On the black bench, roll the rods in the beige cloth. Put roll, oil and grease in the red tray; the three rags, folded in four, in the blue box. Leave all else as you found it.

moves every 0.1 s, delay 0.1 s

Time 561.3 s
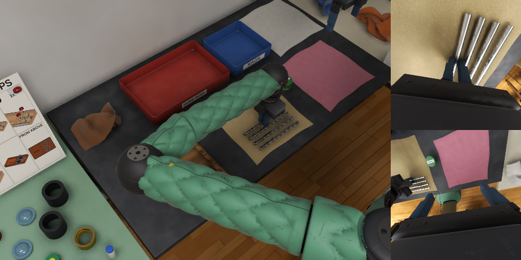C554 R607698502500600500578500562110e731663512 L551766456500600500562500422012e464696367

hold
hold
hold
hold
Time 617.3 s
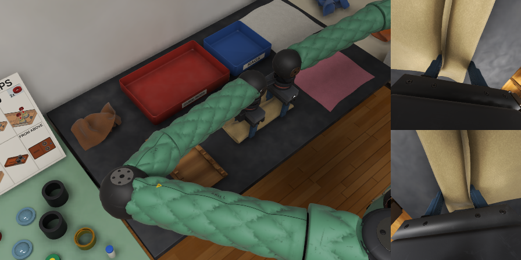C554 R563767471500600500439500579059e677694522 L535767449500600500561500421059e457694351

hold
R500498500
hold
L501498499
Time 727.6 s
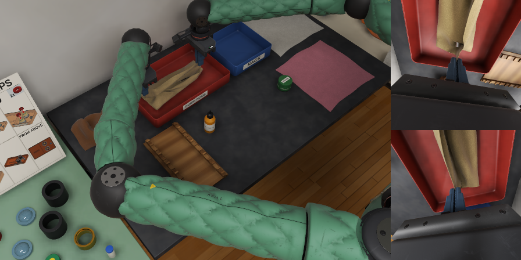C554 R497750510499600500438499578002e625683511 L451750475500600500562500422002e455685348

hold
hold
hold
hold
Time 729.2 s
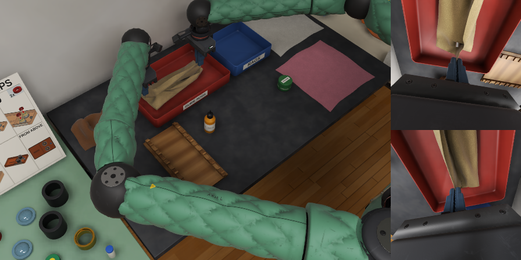C554 R497750510499600500438499578002e625683511 L451750475500600500562500422002e455685348

hold
hold
hold
hold
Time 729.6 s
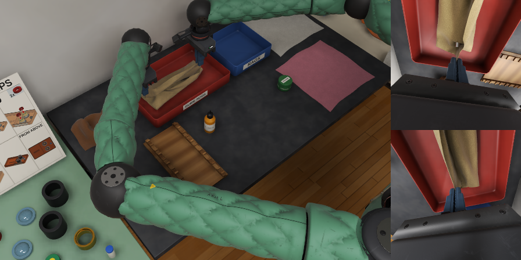C554 R497750510499600500438499578002e625683511 L451750475500600500562500422002e455685348

hold
hold
hold
hold
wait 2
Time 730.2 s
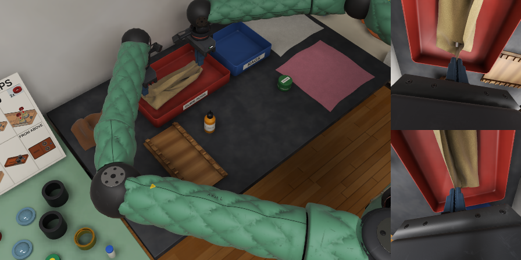C554 R497750510499600500438499578002e625683511 L451750475500600500562500422002e455685348

hold
R501497501 L501497501
R501496501 L501495501
R500495502 L501493502
R499493503 L500492503
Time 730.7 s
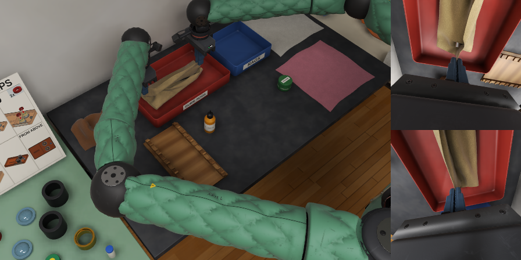C554 R497749510499600500438499578002e625683511 L451749475500600500562500422002e456685348

R499492504 L500492503
R500492504 L499492503
R500492503 L499491503
R499492503 L500491503e504497513
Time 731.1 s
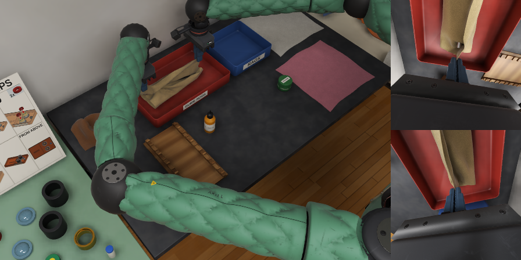C554 R496747512499600500438499578002e624682510 L450747477500600500562500422002e456684349

R499492504 L500491503e504497514
R499492504 L500491504e505501515
R500492504 L500491504
R499492504500500500500 L500491503
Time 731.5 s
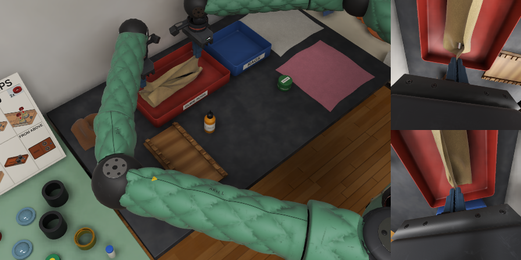C554 R495744514500600500438500578002e623680510 L449744479501600500562499422002e456681351

R500494503 L500493503
R499492504 L499491504
R500494503 L500493503
R501495502 L501494501
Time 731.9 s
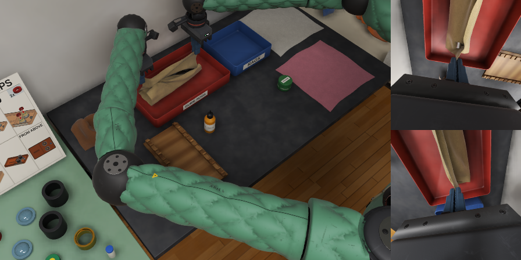C554 R494742516500600500438500578002e622678509 L448742480500600500563499422002e457680353

hold
hold
hold
hold
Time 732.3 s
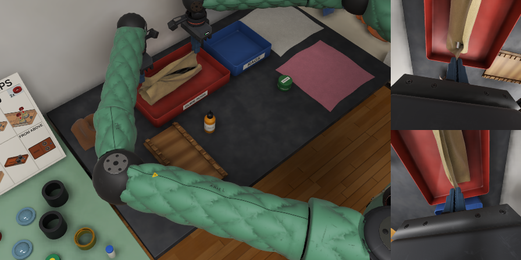C554 R494741516500600500438500578002e622678509 L448741480500600500562500422002e457680353

hold
L502498500
hold
hold
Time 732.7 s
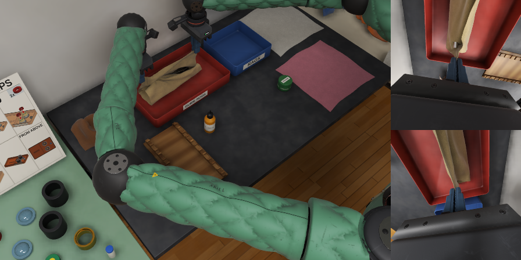C554 R494741516500600500438500578002e622678509 L448741480500600500562500422002e457680353

hold
hold
hold
hold
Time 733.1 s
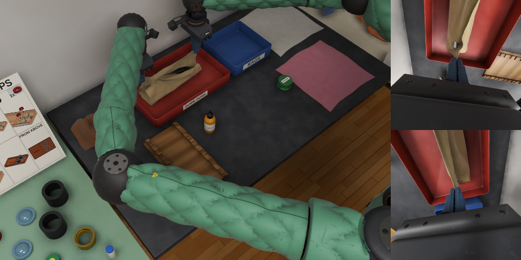C554 R494741516500600500438500578002e622678509 L448741480500600500562500422002e457680353

hold
hold
hold
hold
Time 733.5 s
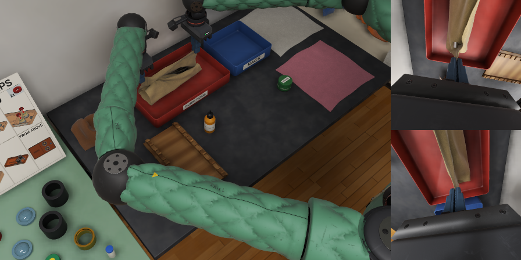C554 R494741516500600500438500578002e622678509 L448741480500600500562500422002e457680353

hold
hold
hold
hold
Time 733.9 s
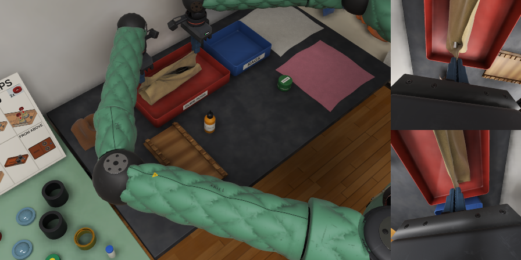C554 R494741516500600500438500578002e622678509 L448741480500600500562500422002e457680353

hold
hold
L501497500
R501496500 L501496500
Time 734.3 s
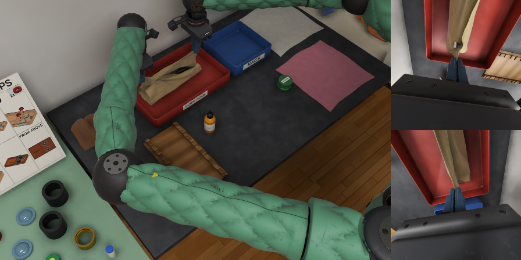C554 R494741516500600500438500578002e622678509 L448741480500600500562500422002e457680353

R501494501 L501494501
R501493502 L501492501
R501493502 L501491501
R501493502 L501492501
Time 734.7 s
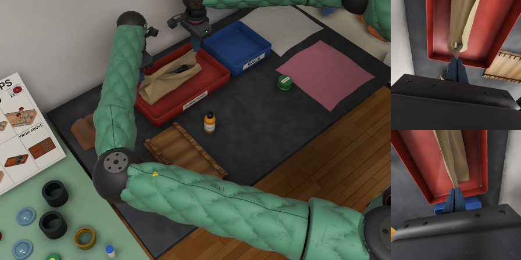C554 R494739517500600500438500578002e622677509 L448739481500600500562500422002e457679353

R501493502 L501492501
R501493502 L501492501
R501493501 L501492501
R501492502 L501492501
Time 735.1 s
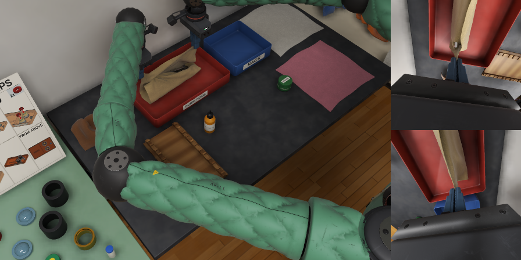C554 R493737518500600500438500578002e621677509 L448737482500600500562500422002e457679354

R501492502 L501492501
R502493501 L501492501
R502495501 L501493501
R501496501 L502494501
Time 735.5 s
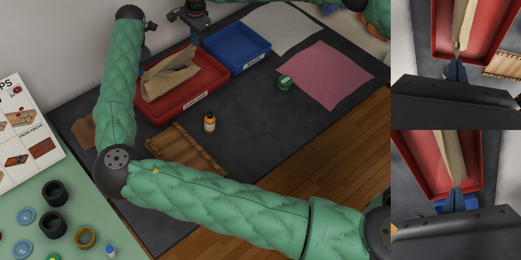C554 R493734519500600500438500578002e621675509 L448735482500600500562500422002e457678355

hold
R502498499
hold
hold
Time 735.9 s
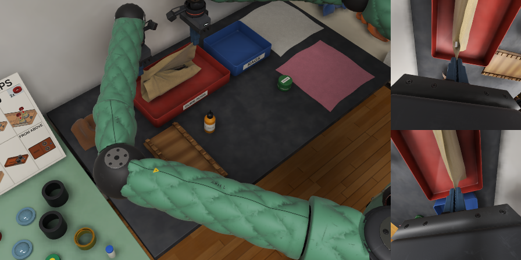C554 R493734519500600500438500578002e621675509 L448734482500600500562500422002e458677355

hold
hold
hold
hold
hold
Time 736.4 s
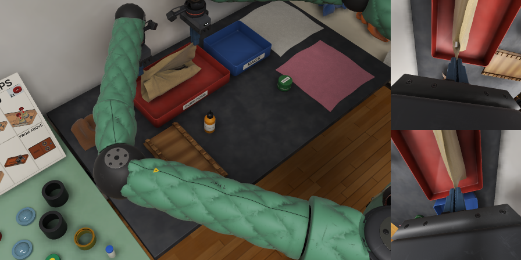C554 R493734519500600500438500578002e621675509 L448734482500600500562500422002e458677355

hold
hold
hold
hold
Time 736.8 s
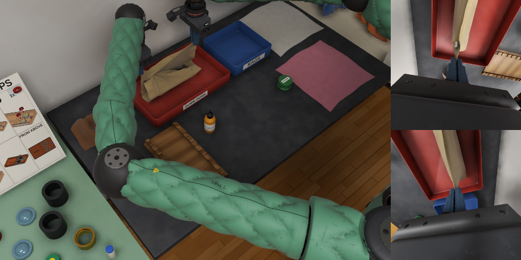C554 R493734519500600500438500578002e621675509 L448734482500600500562500422002e458677355

hold
hold
hold
hold
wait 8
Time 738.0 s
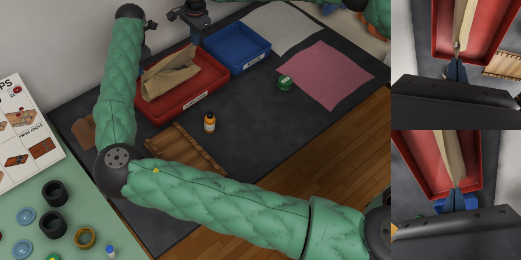C554 R493734519500600500438500578002e621675509 L448734482500600500562500422002e458677355

hold
hold
hold
hold
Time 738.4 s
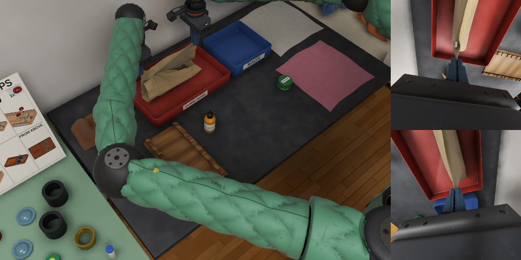C554 R493734519500600500438500578002e621675509 L448734482500600500562500422002e458677355

hold
hold
hold
hold
hold
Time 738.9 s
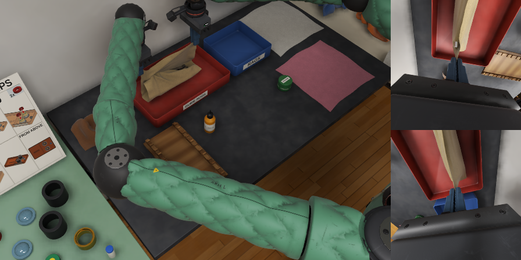C554 R493734519500600500438500578002e621675509 L448734482500600500562500422002e458677355

hold
hold
hold
hold
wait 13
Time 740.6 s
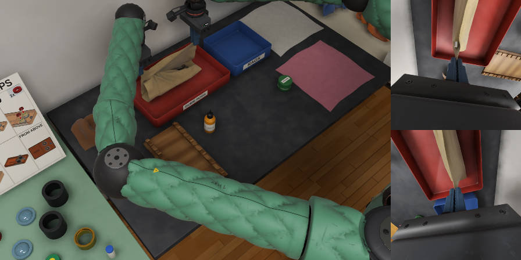C554 R493734519500600500438500578002e621675509 L448734482500600500562500422002e458677355

R501499501
R499500502499500501500
R497501504498500502500 L501497501
R496502506498500503500
R495503507497500504500 L502496501
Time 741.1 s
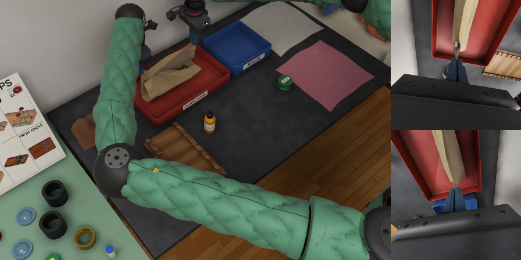C554 R492735520498600499437500578002e621676509 L448734483500600500562500422002e458677355

R495503507497500504500 L502496501
R495503507498500504500 L502496501
R495503506498500504500 L502496501
R495503506497500504500
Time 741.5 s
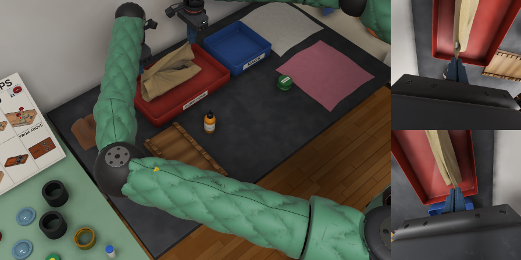C554 R489737523493600494437500578002e620679508 L448734483500600500562500422002e458677356

R495503507497500504500e485510492 L502497501
R495504506497500504500e487510492 L502497502
R495505505497500504500e485511492 L502496502
R496508505497500504500 L502497501
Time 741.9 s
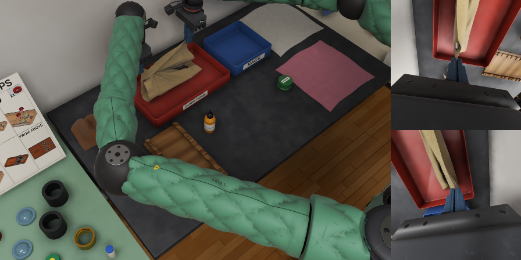C554 R486740526487599489437500578002e619683508 L448734484500600500562500422002e458678357

R496506505497500505500 L501496502
R498507503496500505500 L502496501
R499508502496500505500 L502496501
R498507502496501505500 L502496501
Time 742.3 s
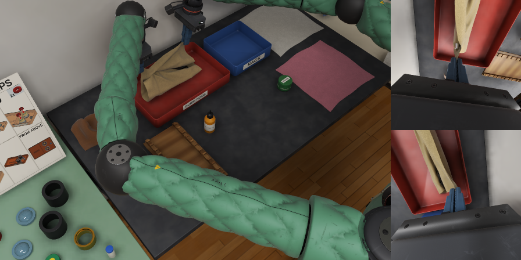C554 R484743528481597485437500578002e619686508 L448734485500600500562500422002e458678357

R498508502496500505500 L502496501
R498508502496500505500 L502497501
R498507502496500506500 L502497502
R498508501496500506500 L502496502
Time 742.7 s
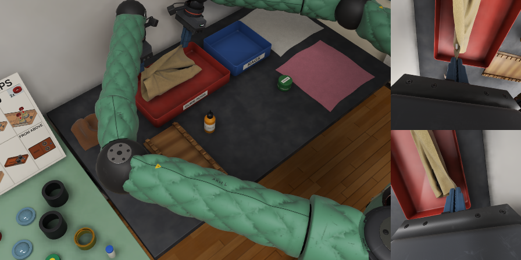C554 R482747529474594479438500578002e621692508 L448734485500600500562500422002e459677358

R498507502497500505500 L502496501
R499505501498500503500 L502496501
R500503500498500502500
L502497500
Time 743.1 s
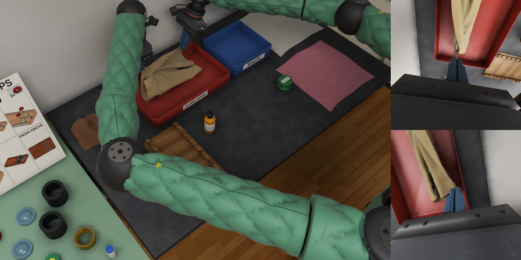C554 R481751530468591474437500578002e622697508 L448733486500600500562500422002e459677359

hold
hold
hold
hold
L502497500500502500500
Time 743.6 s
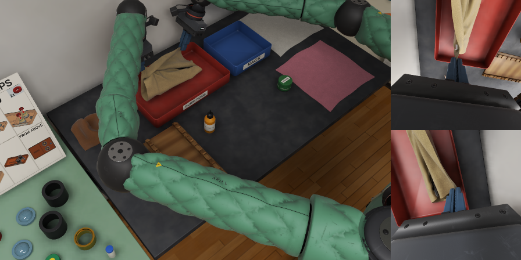C554 R481752530467591473437500578002e622697508 L448733486500600500562500422002e459677359

L502497500500505500500e503500512
Re486501492 L501497499500510501500
L501496499500515501500
L502496500500517500500
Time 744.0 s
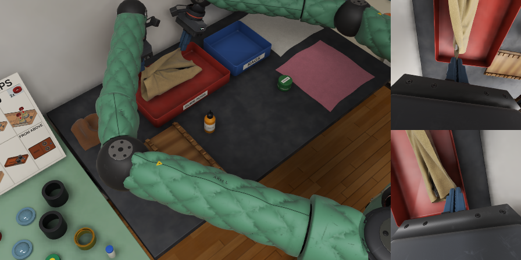C554 R481752530467591473437500578002e622697508 L448733486500600499556500417002e459676359

L502499500500517500500
L501497500500517500500
L501497500500517500500
L502497500500517500500
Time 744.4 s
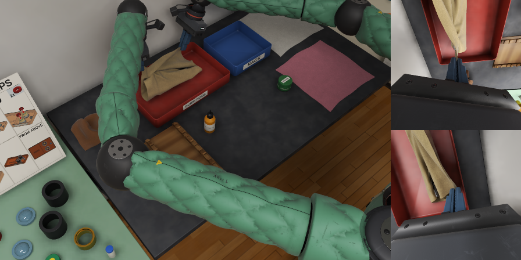C554 R481752530467591473437500578002e622697508 L448733486500600499532499405002e459676359

L502497499500517500500
L502496499501512500500
L502496500501508500500
L501497500
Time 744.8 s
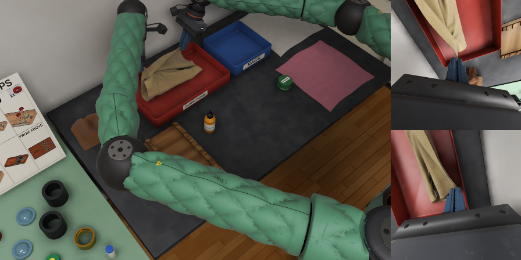C554 R481752530467591473437500578002e622697508 L448733486500600500510500400002e459676358

hold
hold
hold
hold
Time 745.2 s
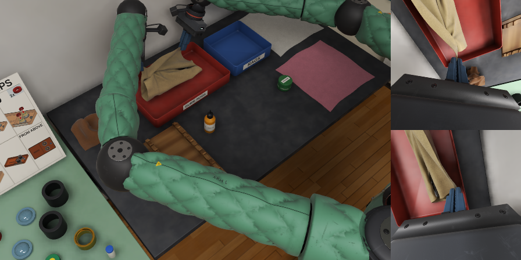C554 R481752530467591473437500578002e622697508 L448733486500600500507500400002e459676359

hold
hold
hold
hold
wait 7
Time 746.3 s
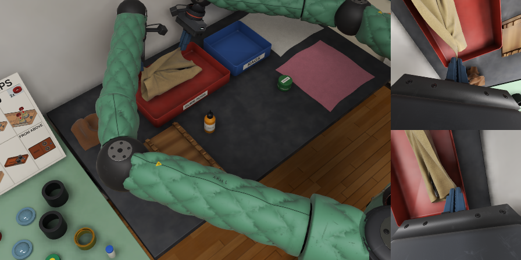C554 R481752530467591473437500578002e622697508 L448733486500600500507500400002e459676358

hold
hold
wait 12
R502499499 L502497499500498500500
R502500499 L502497499500496500500
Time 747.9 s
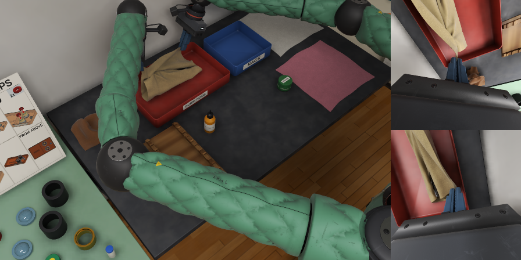C554 R481752530467591473437500578002e622697508 L448733486500600500507500400002e459676358

R502501500 L502497500500492500500
R503502500 L502497500500488500500
R503503499 L502498500500486500500
R503503499 L503498499500486500500
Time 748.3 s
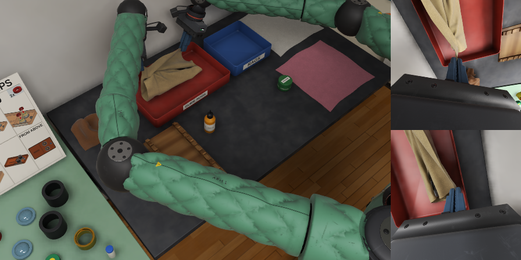C554 R481753530467591473437500578002e622697508 L449733486500600500521500402002e459677358

R502503499 L503497499500486500500
R502504499e485506492 L502497499500485500500e505502513
R503504499e488508492 L502498500500486500500
R503503500e488507492 L502497500500486500500
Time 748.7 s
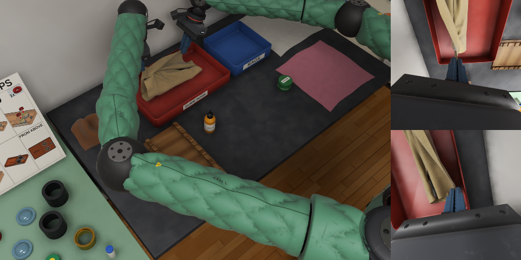C554 R481756530467591474437500578002e622699507 L449734486500600500545500411002e459677358

R503503500 L502497500500486500500
R502502499 L502497500500487500500
R502502499 L502498499500490500500
L502497499500494500500
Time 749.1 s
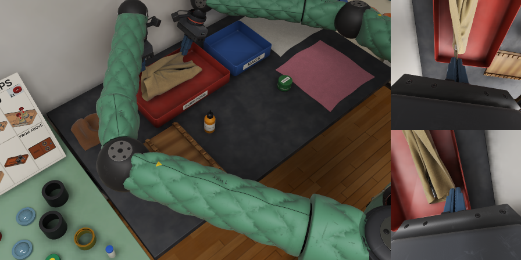C554 R482757530467591473437500578002e623700507 L449734486500600500560500420002e459677359

R502499500 L502497499500497500500
L502497500
hold
hold
R502498500500500500511
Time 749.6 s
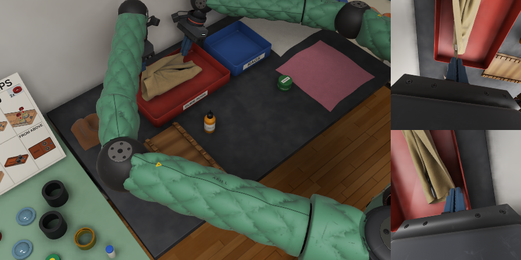C554 R482758530467591473437500578002e623700507 L449734486500600500563500422002e459677359

hold
hold
R501498499
hold
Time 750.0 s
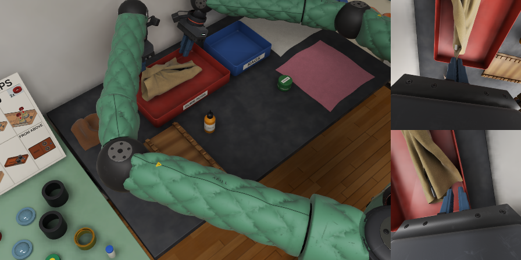C554 R482758530467591473437500578013e623700507 L449734486500600500563500422002e459677359

hold
hold
hold
R503494500 Le504509512
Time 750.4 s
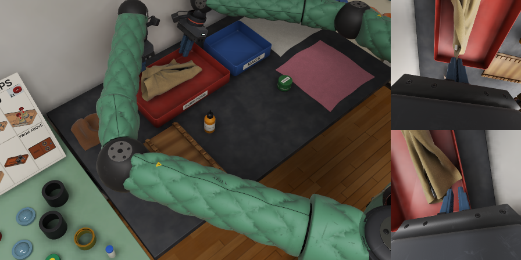C554 R482758530467591473437500578013e623700507 L449734486500600500563500422002e459677359

R504489500
R506482500
R507474498
R507476491
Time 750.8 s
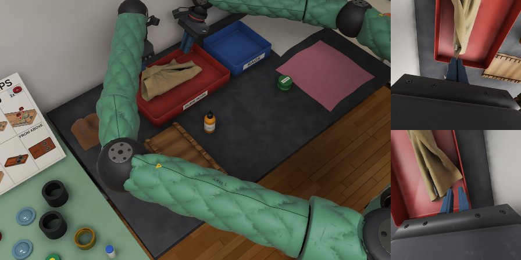C554 R483753530467591473437500578013e624700509 L449733486500600500563500422002e459678359

R505479483e495493499
R503485477
R502488475
R500491475
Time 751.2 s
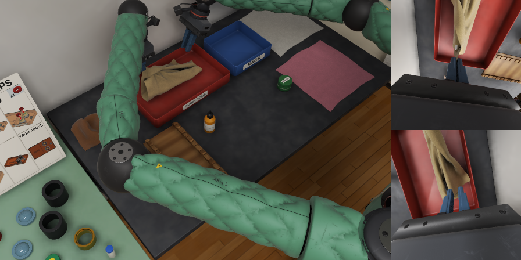C554 R484745522467591474437500578013e628695511 L449733486500600500563500422002e459678358

R498491474
R494496474
R490501475
R488504477
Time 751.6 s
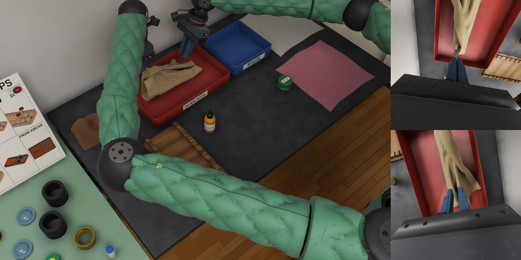C554 R482743511467591474437500578013e628695511 L449733486500600500563500422002e459678359

R488504479e480504489
R492503484e481505490
R496501491e486505492
R499500496e487506493
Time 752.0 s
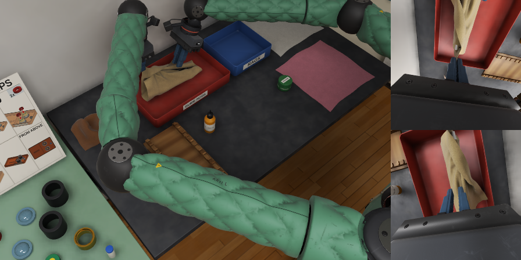C554 R477746503467591474437500578013e623696509 L449734486500600500563500422002e459678359

hold
hold
hold
hold
R501499499500500500511
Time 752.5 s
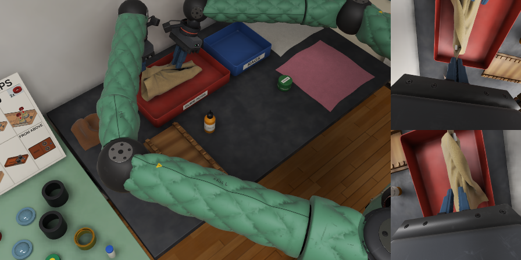C554 R476746503467591473437500578013e622696508 L449734486500600500563500422002e459678359

R501501499
R501504498
R501506497
R500506497
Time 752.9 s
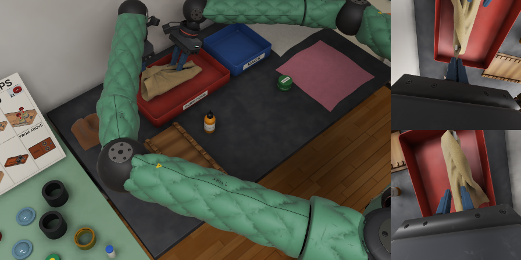C554 R476748502467591473437500578024e622697508 L449734486500600500563500422002e459678359

R500506497
R500506497
R500506498
R500506498
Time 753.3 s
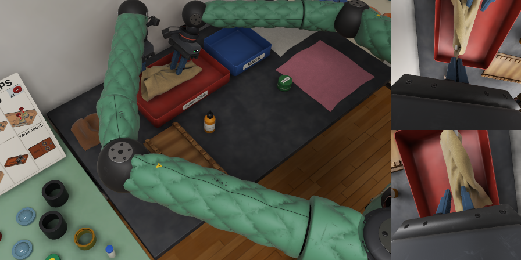C554 R475751501467591473437500578024e621699507 L449734486500600500563500422002e459678359

R500507498
R499507499
R499506499
R500504498
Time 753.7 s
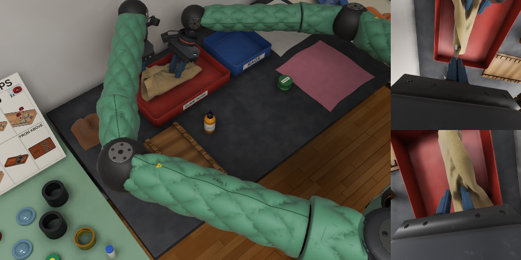C554 R475755500467591473437500578023e620701506 L449734486500600500563500422002e459678359

R501502499
hold
R502499500
hold
hold
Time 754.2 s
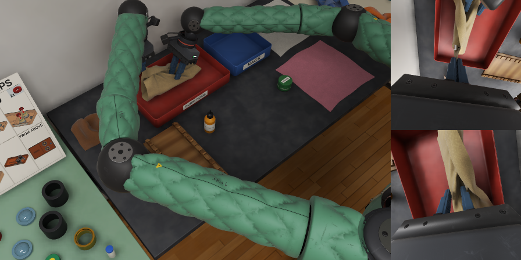C554 R474756500467591473437500578023e620702506 L449734486500600500563500422002e459678359

R501498500500500500497
hold
hold
R501498500500500501497
